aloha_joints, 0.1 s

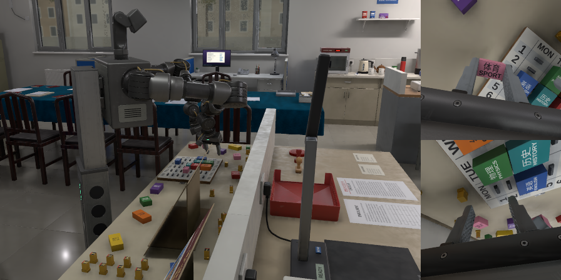R joints 84 16 -112 112 -50 -34 134, 481 -30 82, 33 30 -89, -68 74 0, 54. L joints 91 15 -119 113 -59 -29 -10, 491 109 83, 32 -8 -94, -24 -97 0, 37. Torso joints 788. Base. Camera -298 -1717 678, 40 88 -28, 91 -41 0
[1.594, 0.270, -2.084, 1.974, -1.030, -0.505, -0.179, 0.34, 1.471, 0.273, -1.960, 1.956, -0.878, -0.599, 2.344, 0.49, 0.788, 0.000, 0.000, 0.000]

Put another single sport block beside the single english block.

[1.575, 0.265, -2.115, 2.183, -1.046, -0.624, -0.188, 0.26, 1.413, 0.355, -1.962, 1.919, -0.737, -0.657, 2.185, 0.49, 0.788, 0.000, 0.000, 0.000]
